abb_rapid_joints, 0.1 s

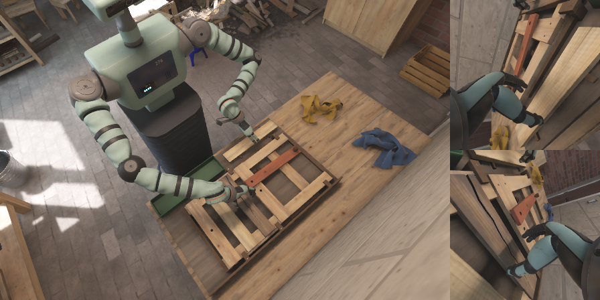R joints 69 22 -79 52 113 -38 -56, 587 1 87, 34 0 -94, 3 100 1, 64, tips 12 1 104, 20 77 105, 5 77 105. L joints 23 49 -54 126 39 -112 95, 371 232 83, 1 34 -94, -100 3 0, 63, tips 13 -2 105, 20 -78 106, 5 -78 105. Torso joints 336. Base. Camera 823 -211 1085, -41 27 -87, 64 76 -7
T_ROB_R: MoveAbsJ [69.4,22.2,-78.6,52.5,112.5,-38.5,-56.4], vmax, fine, tool0;
T_ROB_R: g_MoveTo 63.6;
T_ROB_R: Set_thumb [12.4,1.0,104.3];
T_ROB_R: Set_index [20.5,77.1,105.3];
T_ROB_R: Set_middle [5.5,77.3,104.9];
T_ROB_L: MoveAbsJ [23.3,49.3,-54.3,126.2,39.3,-112.4,94.9], vmax, fine, tool0;
T_ROB_L: g_MoveTo 63.4;
T_ROB_L: Set_thumb [12.8,-1.5,104.6];
T_ROB_L: Set_index [19.8,-77.5,105.6];
T_ROB_L: Set_middle [5.2,-77.6,105.4];
Set_torso [335.8];
Set_base [0.0,0.0,0.0];

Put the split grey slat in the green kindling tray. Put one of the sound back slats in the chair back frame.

T_ROB_R: MoveAbsJ [68.3,20.2,-77.9,49.3,112.6,-38.6,-58.7], vmax, fine, tool0;
T_ROB_R: g_MoveTo 63.8;
T_ROB_R: Set_thumb [12.4,1.5,104.3];
T_ROB_R: Set_index [20.4,77.3,105.3];
T_ROB_R: Set_middle [5.4,77.5,104.9];
T_ROB_L: MoveAbsJ [23.0,48.9,-55.8,123.8,36.4,-109.2,94.3], vmax, fine, tool0;
T_ROB_L: g_MoveTo 63.8;
T_ROB_L: Set_thumb [12.8,-1.3,104.6];
T_ROB_L: Set_index [19.8,-77.7,105.5];
T_ROB_L: Set_middle [5.2,-77.8,105.4];
Set_base [0.1,0.0,0.0];
